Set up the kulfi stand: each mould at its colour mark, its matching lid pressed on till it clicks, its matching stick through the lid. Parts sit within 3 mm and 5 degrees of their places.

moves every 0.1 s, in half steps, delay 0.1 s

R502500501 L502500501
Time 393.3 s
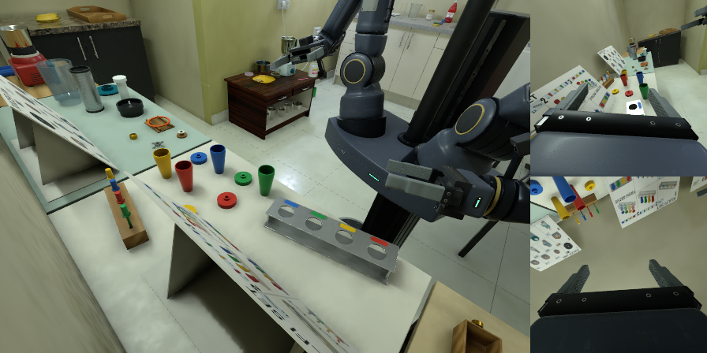C540 R521554445442507419575464444110e580478475 L557567337411507545544535583110e633489326

B500498505
B501493518
B502485534
L498498503 B503479549
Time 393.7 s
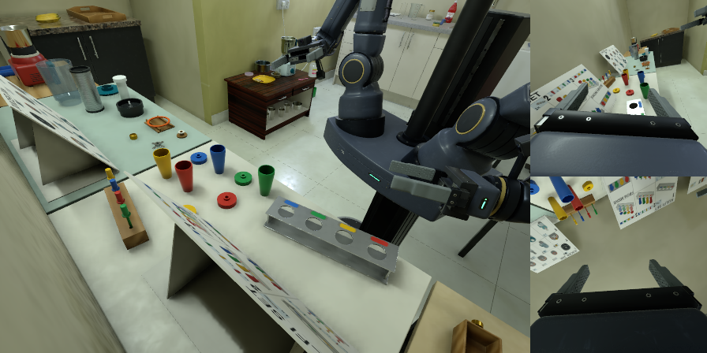C540 R519554442446507416577464448110e576478476 L561567336409507540540535585110e636489330

B504474560
B505472567
B504472566
B504475560
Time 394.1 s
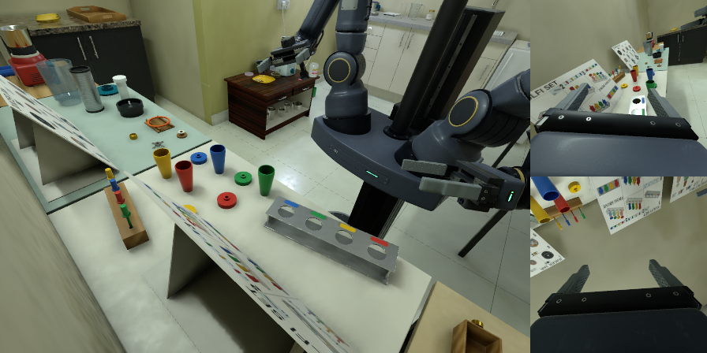C540 R509554433463507407586464463110e560478477 L570567336403507522523535591110e646489344

B503478553
B502484538
B501491521
hold
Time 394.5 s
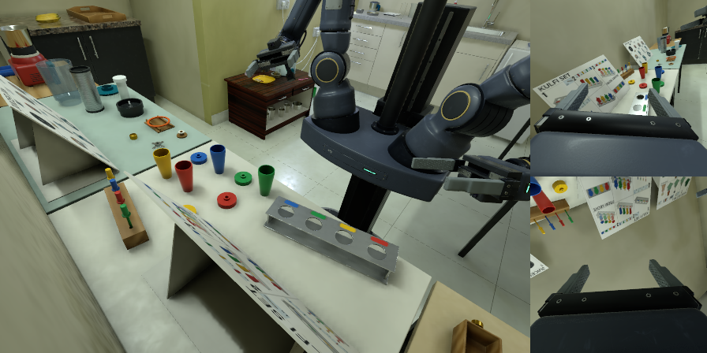C540 R505554426475507404589464474110e549478475 L576567338401507510512535593110e651489354

R502498499
hold
hold
hold
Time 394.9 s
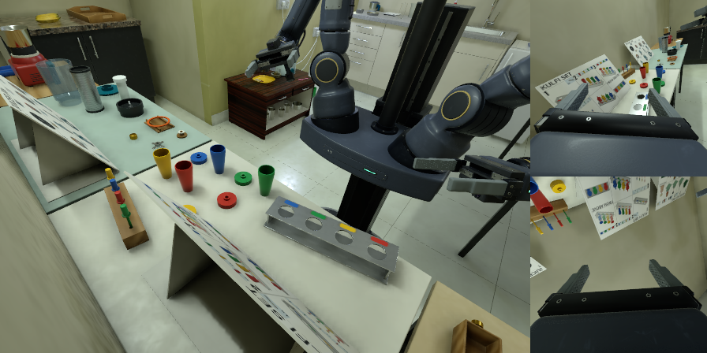C540 R505554426475507404590464474110e549478475 L577567337401507510512535593110e651489354

R484510495502496503500 L505498484500498500500
R468520487504492509460 L512494463500494500500
R461526484508486517460 L517492440500488500500
R461528485512482523460 L521490422500480500500
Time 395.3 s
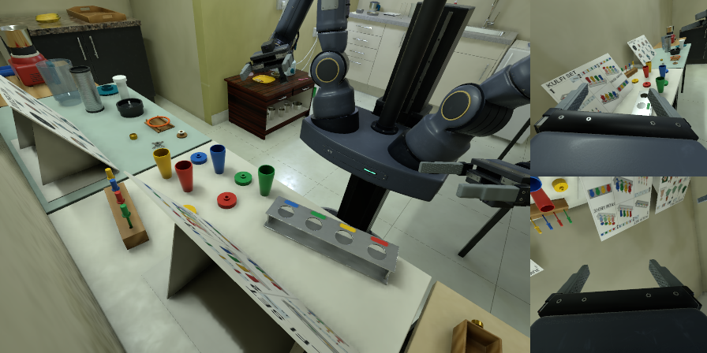C540 R499557423480509402593471478110e540480479 L579566330400507506508535593110e651490354

R464526485515478526500 L526488408500474500500
R468522487515478526466 L528488404500472500500
R469522488515478526500 L527490407498472501500
R472522489514480525500 L524490419498478501500
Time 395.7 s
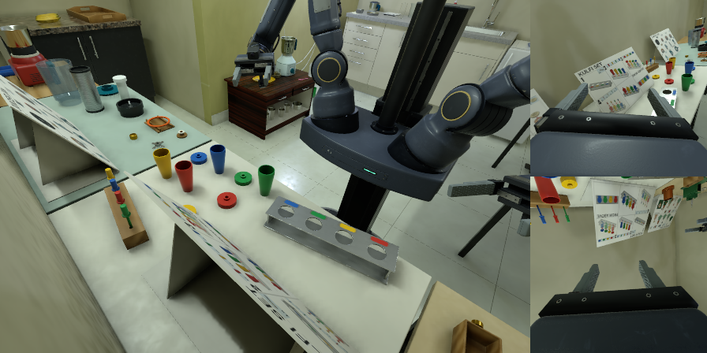C540 R492562420492515402599489490070e532482482 L584564312401507489492535593110e651490353

R474522489514478525500 L520492440500484500500
R476520491515478526500 L512496463
R475518494513478528500 L507498482500496500500
R478518494512478526500
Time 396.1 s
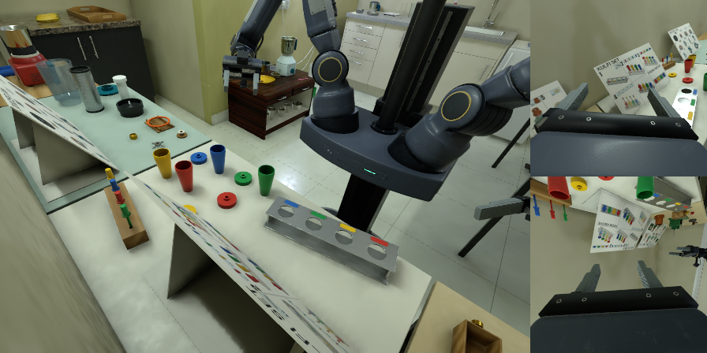C540 R486567417506526404599511509068e523486483 L587563300402507480483535592110e652491351

R478520494514478525500
R477520492515478526500
R477518492515480526500 L501498502
R478518494515478526500
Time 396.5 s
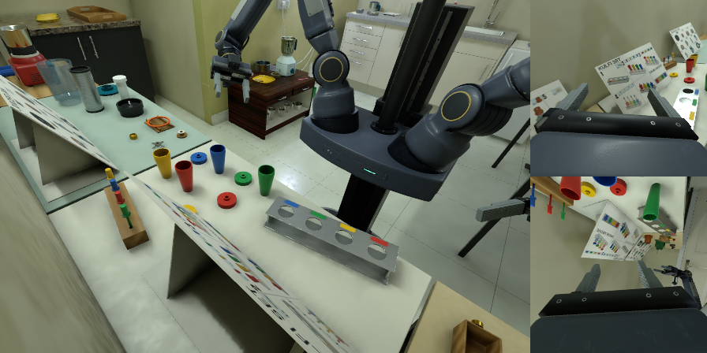C540 R481572415515538409592528527068e518488482 L587563300402507479483535592110e652491351

R478518494515478526500
R478518494515478526500
R478516494513478528500
R478518497513478528500
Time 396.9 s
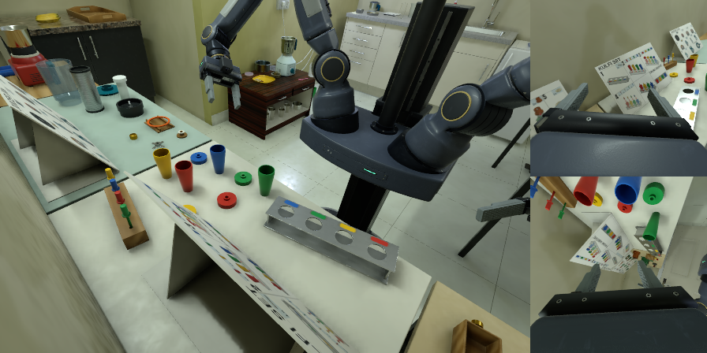C540 R476576414521551417579541546068e514490481 L587563300402507479483535592110e652491351

R478518497515478526500
R478516497514478525500
R478516497514478525500
R476516495515478526500
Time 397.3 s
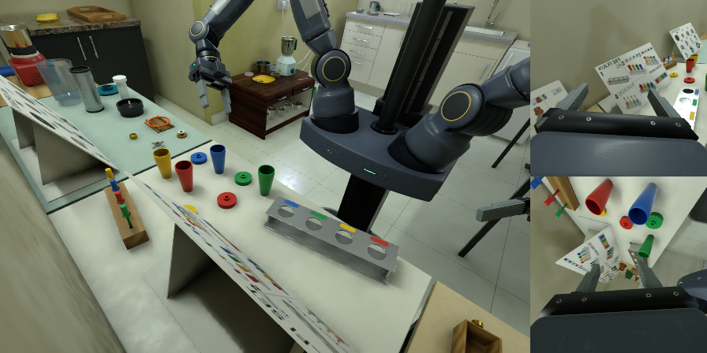C540 R471580413524562425563549560068e512491480 L587563300402507479483535592110e652491352

R476518495513478528500
R478516497512478526500
R475516496515478526500
R476516495515478526500
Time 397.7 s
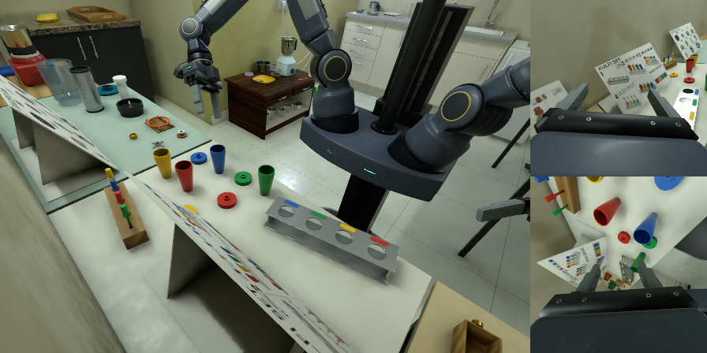C540 R465584411521575437539552576068e508492476 L587563300402507479483535592110e652491352

R475518494515478526500
R474516495515478526500
R472516496513478528500
R472516496512478526500
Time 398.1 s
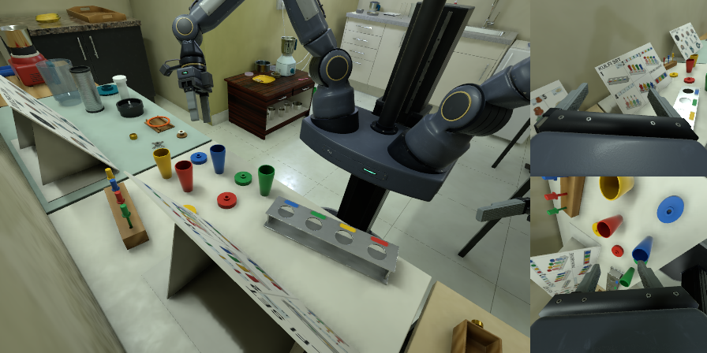C540 R459588410515585449515549586068e506494473 L587563300402507479483535592110e652491352

R472516496515478526500
R472518496515478526500
R471516494515478526500
R468516494513478528500
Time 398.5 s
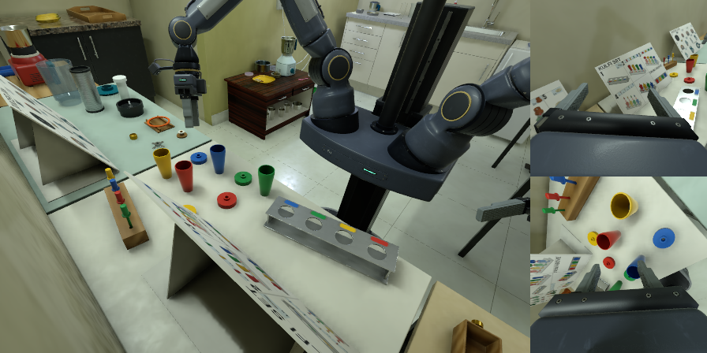C540 R454591409507591458494542591068e504494470 L587563300402507479483535592110e652491352

R468516494513478528500
R468518494514478525500
R467518492515478526500
R464518492513478528500
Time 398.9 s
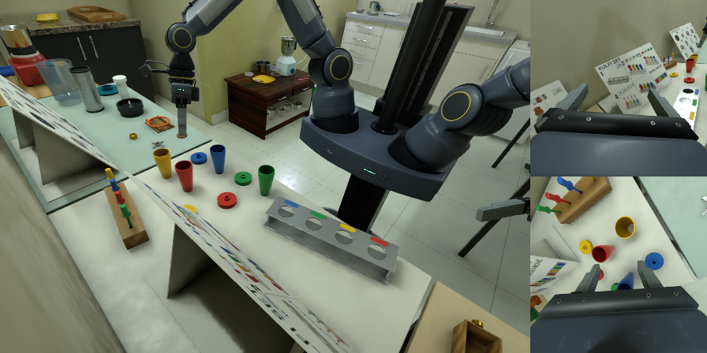C540 R445596406493595469468527591068e501496464 L587563300402507479483535592110e652491352

R462516493512480526500
R460520490515478526500
R456522488515478526500
R455524487512478526500
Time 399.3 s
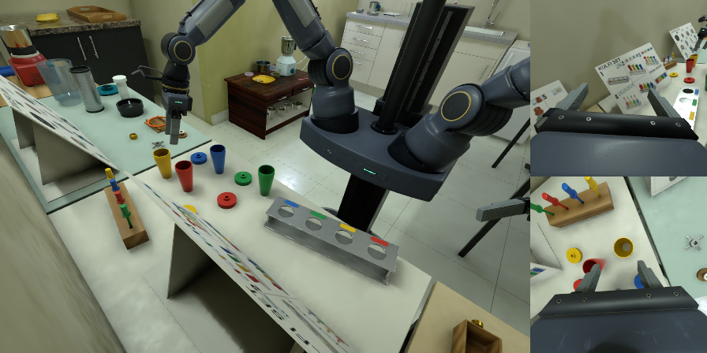C540 R436600404479595477450510586068e498499458 L587563300402507479483535592110e652491352

R457520490510484520500e479522478
R466516491507490512500e480522483
R481510494502496506500
hold
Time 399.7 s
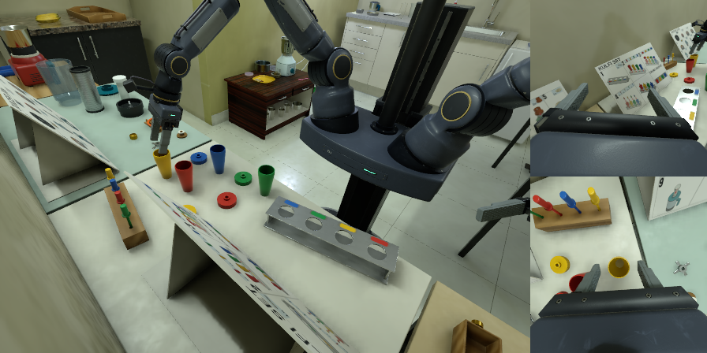C540 R429605402471594479442500582068e494503454 L587563300402507479483535592110e652491352

hold
hold
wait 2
R501496502 L502498503
hold
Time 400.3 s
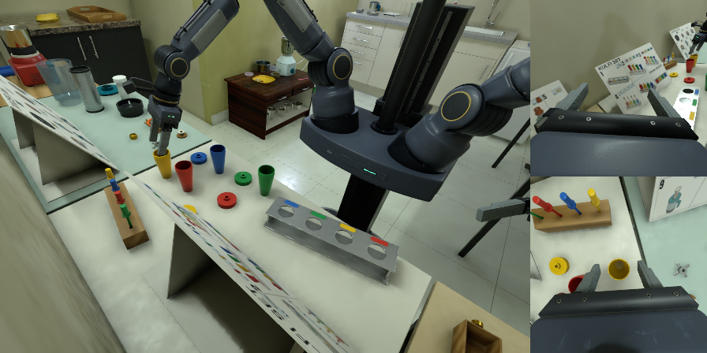C540 R429604402471593479442500582068e494503454 L587563300402507479483535592110e652491352

hold
L501498502
hold
R501502502
R501514502
R501526502
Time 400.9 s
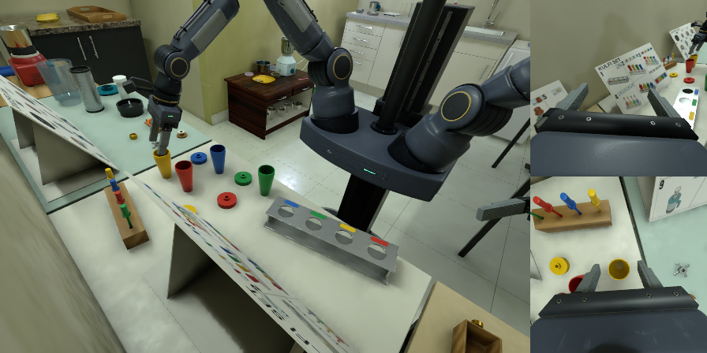C540 R429605401471593479442500582068e494503454 L588563300402507479483535592110e652491352

R503536500
R503540500501500502487
R501534502
R501526502
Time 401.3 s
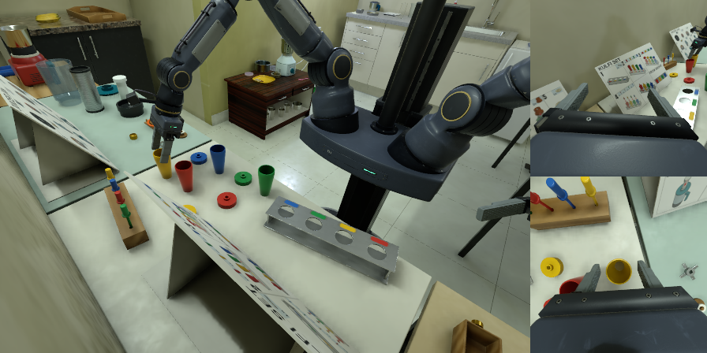C540 R429614401471593480442499582060e491507451 L588563300402507479483535592110e652491352

hold
R502502503
hold
R501498502500500500460
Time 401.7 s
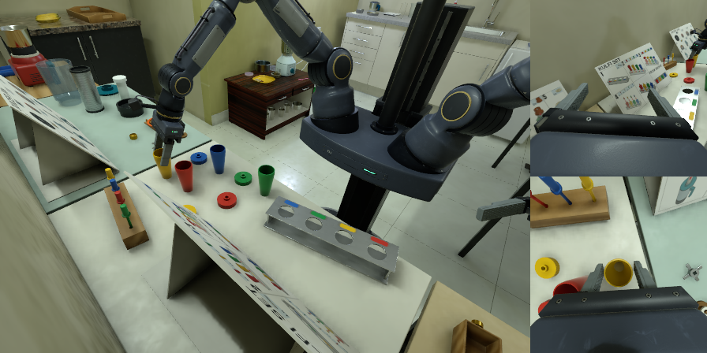C540 R429615402470593480442499582055e491507450 L588563300402507479483535592110e652491352

R501498502500500500460
R501500502500500500490
R501500502500500500490
R501498502500500500490
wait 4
R503480500
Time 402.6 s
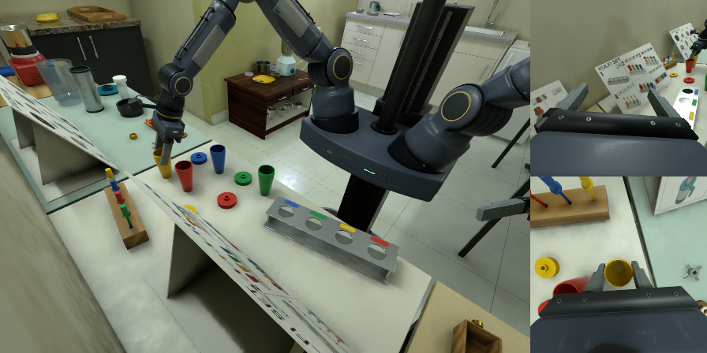C540 R429615402471593480442499582046e491507450 L588563300402507479483535592110e652491352

R508460501
R532452506498494501500
R560454510500488500500
R584462505500484500500
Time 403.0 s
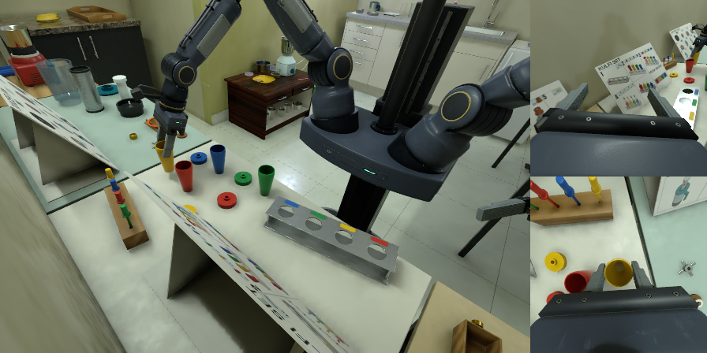C540 R435606403471593478439499579046e497500455 L588563300402507479483535592110e652491352

R600470497499480498500
R605476483499478498500
R604478469500476500500
R599482455500474500500
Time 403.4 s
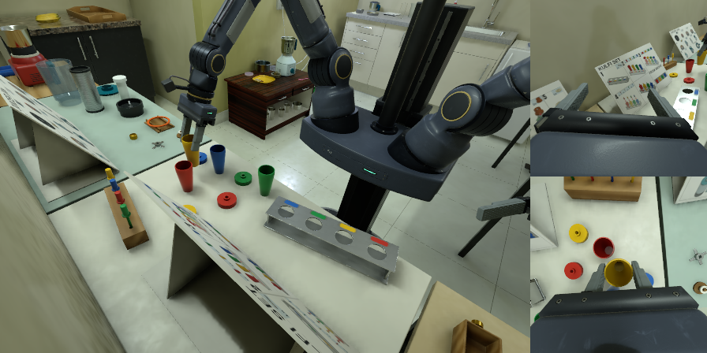C540 R457601399475593474427499568046e507491459 L588563300402507479483535592110e652491352

R596484445499472498500
R594486439499470498500
R593486437500470500500
R589488438500470500500
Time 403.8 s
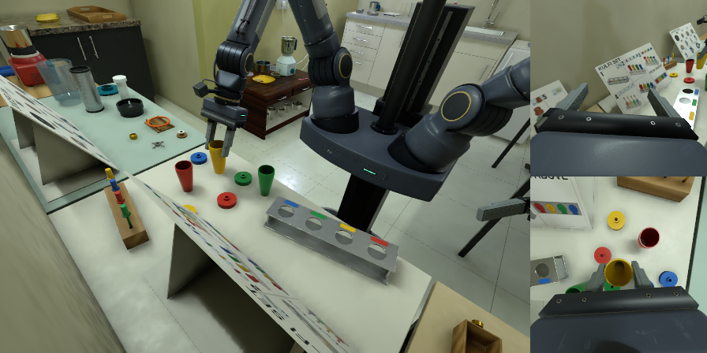C540 R477598387481593469414500551046e512488456 L588563300402507479483535592110e652491352

R592490436500468500500
R590490437500468500500
R593490437499470498500
R594490439499470498500
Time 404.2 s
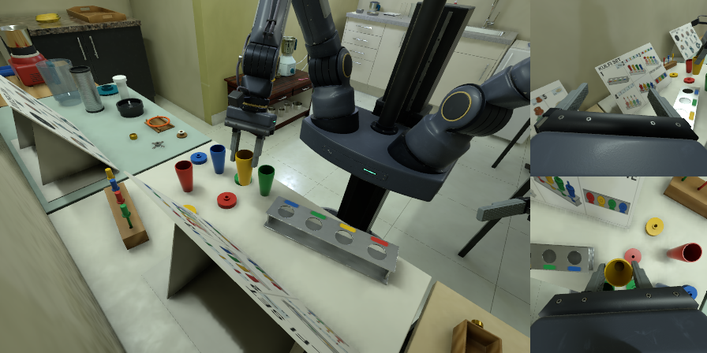C540 R497596373489593465405500530046e515488450 L588563300402507479483535592110e652491352

R593492440500470500500
R594494442500472500500e503508458
R594496442499472498500
R595498443499474498500
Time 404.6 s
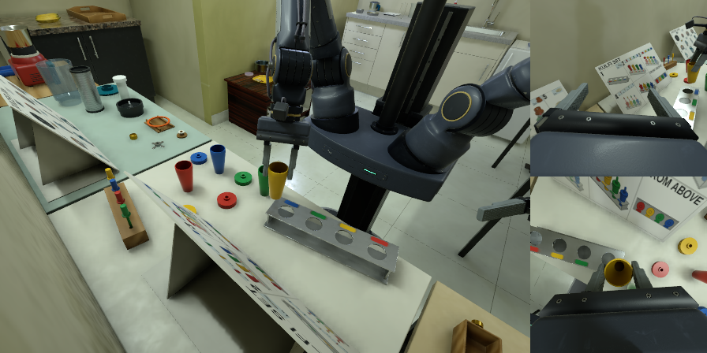C540 R517595360496593464400500509046e516489441 L588563300402507479483535592110e652491352

R595498443500474500500
R593502445500478500500
R593504445499480498500
R590506447499482498500
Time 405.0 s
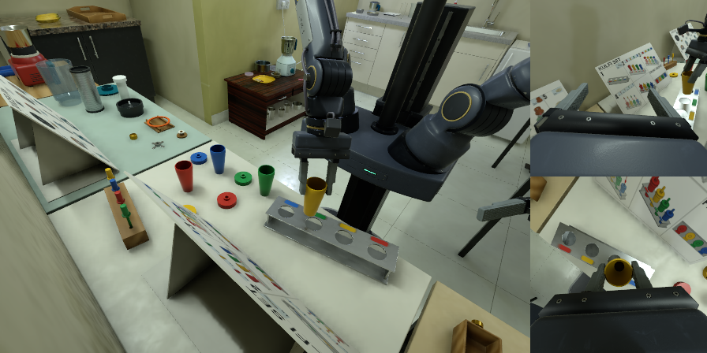C540 R538596348503593464400500492046e521492428 L588563300402507479483535592110e652491352

R584506452498484501500
R561506464
R540504477499496498500
R520502490499498498500
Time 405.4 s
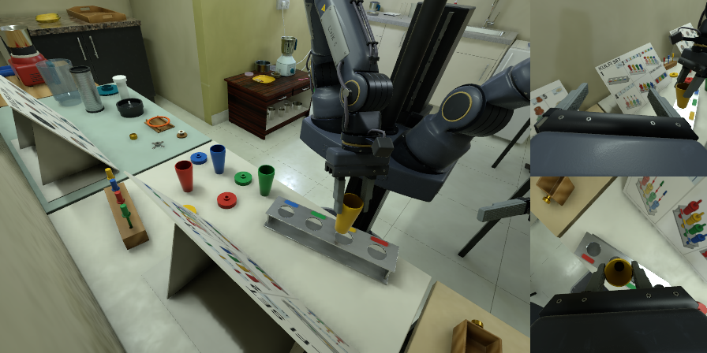C540 R552597339505593464401500484046e527495418 L588563300402507479483535592110e652491352

hold
hold
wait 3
R499498506
hold
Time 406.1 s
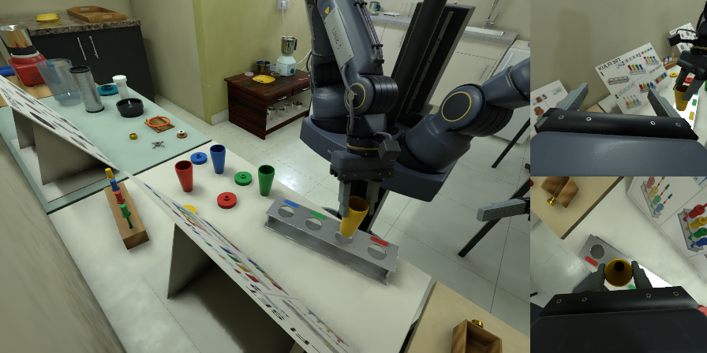C540 R553597339506593464401500484046e527495418 L588563300402507479483535592110e652491352

hold
hold
R500514503501500502500
R501532502
R502548503
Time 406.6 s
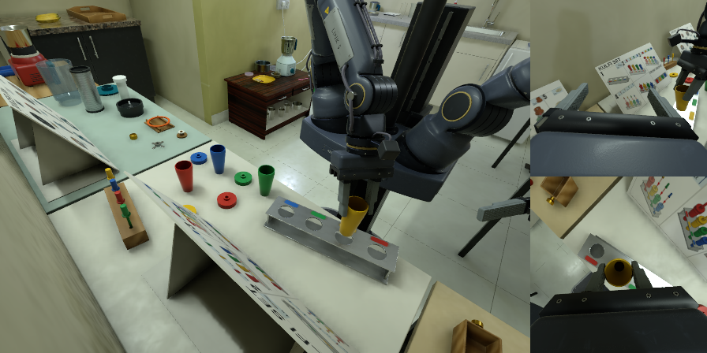C540 R553599339505593465401499484046e528496416 L588563300402507479483535592110e652491352

R502552503
R501546504
R500534503
R500526503
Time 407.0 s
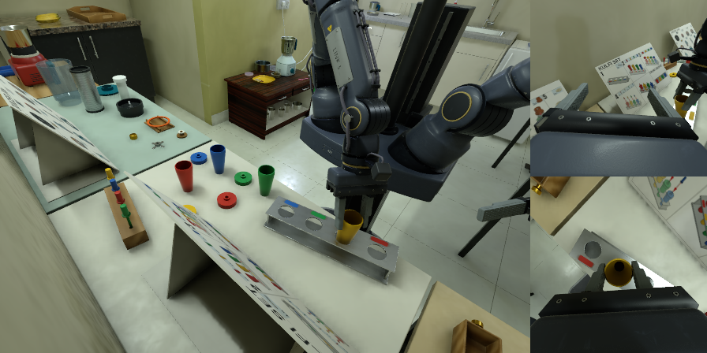C540 R553609339505593465401499484046e530498411 L588563300402507479483535592110e652491352

R500520503
R500510503
hold
hold
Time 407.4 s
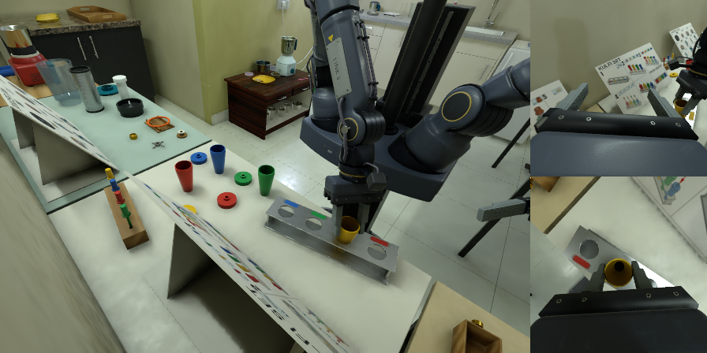C540 R553613339505593465401499484046e531500408 L588563300402507479483535592110e652491352

R500500503501500502512
hold
hold
hold
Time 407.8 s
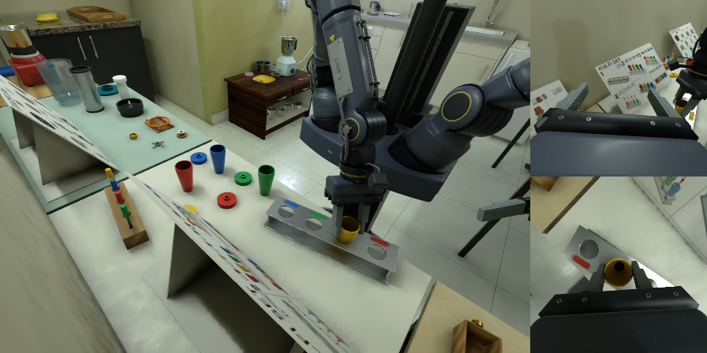C540 R553614339504594465401499484056e531500408 L588563300402507479483535592110e652491352

R500500503
hold
R500486503
R500466503
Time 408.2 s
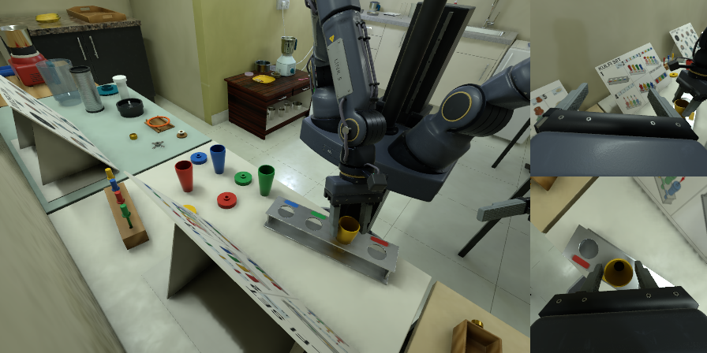C540 R553613339504594465401499484058e531500409 L588563300402507479483535592110e652491352

R494450509499502498510
R484446519500506500500
R466456538500512500500
R445470559500520500500
